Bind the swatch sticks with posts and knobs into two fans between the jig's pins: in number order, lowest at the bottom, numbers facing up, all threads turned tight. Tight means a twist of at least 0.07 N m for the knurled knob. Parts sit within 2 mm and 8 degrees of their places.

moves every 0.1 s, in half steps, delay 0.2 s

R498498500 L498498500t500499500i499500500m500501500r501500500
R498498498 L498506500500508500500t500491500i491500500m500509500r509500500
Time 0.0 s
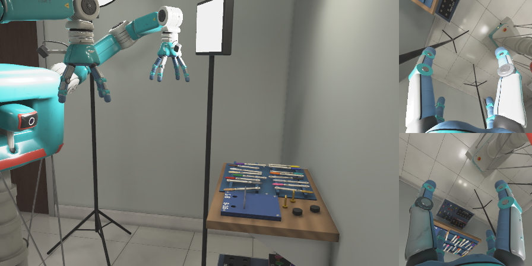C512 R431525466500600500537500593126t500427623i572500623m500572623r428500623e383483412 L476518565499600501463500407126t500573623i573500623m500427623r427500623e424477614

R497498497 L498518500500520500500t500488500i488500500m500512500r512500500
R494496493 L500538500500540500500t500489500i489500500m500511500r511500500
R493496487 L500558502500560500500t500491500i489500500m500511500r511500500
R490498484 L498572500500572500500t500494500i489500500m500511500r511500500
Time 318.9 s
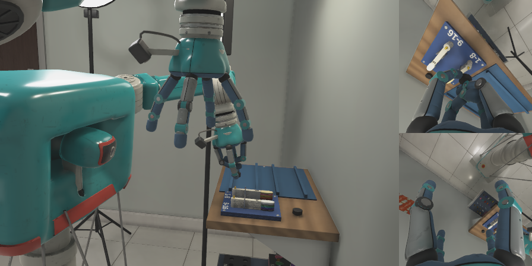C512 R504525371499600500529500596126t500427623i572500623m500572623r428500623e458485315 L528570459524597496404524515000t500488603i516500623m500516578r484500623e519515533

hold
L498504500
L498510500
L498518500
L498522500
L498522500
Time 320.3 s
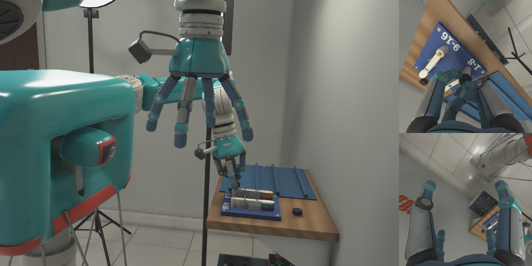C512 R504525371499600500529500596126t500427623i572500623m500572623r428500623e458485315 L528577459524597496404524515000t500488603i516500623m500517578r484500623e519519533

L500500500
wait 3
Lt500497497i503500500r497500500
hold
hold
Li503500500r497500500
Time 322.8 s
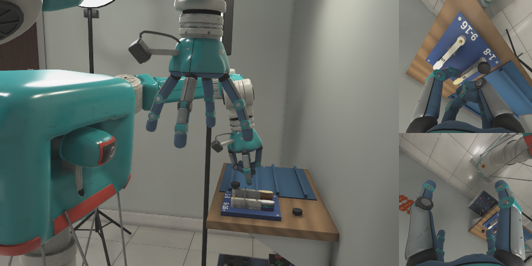C512 R504525371499600500529500596126t500427623i572500623m500572623r428500623e458485315 L542572452515599498402515515000t500488603i521500623m500516578r479500623e524518522

L583510457503500514500
L559524471502500510500t500497498
L532528487
L512524497t500497497
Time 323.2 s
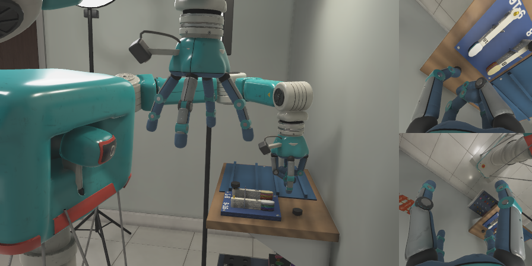C512 R504525371499600500529500596126t500427623i572500623m500572623r428500623e458484315 L561574441501600500401501516000t500488604i521500623m500516578r479500623e528521504

L500512502t500498497
hold
L498498500
Lt500497497
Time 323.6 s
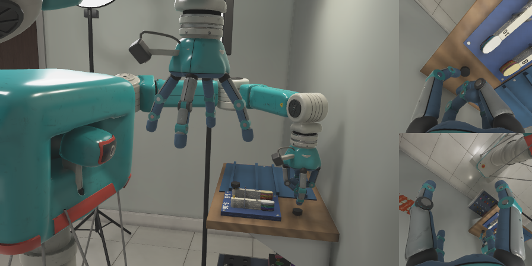C512 R504525371499600500529500596126t500427623i572500623m500572623r428500623e458484315 L564579440500600500401500516000t500488604i521500623m500516578r479500623e529523503

Lt500497496
Lt500497497
hold
Lt500497498
L498498500t500497498
L500502500
L500508500t500497497
L500518500t500498497
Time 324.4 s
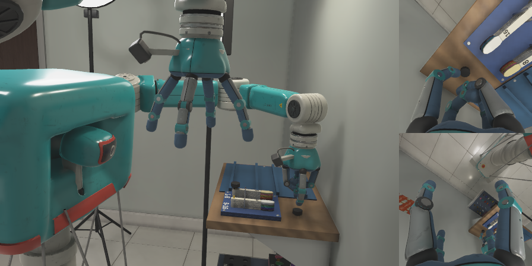C512 R504525371499600500529500596126t500427623i572500623m500572623r428500623e458484315 L564579440500600500401500516000t500488605i521500623m500516578r479500623e529523503

L502524500
L500524500
L498522500t500497497
L498514500t500497496
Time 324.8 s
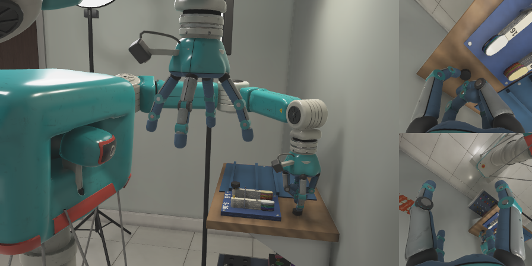C512 R504525371499600500529500596126t500427623i572500623m500572623r428500623e458484315 L565584440500600500401500516000t500488604i521500623m500516578r479500623e529526503

L500508502t500497497
hold
Lt500497498
L498496500t500497498
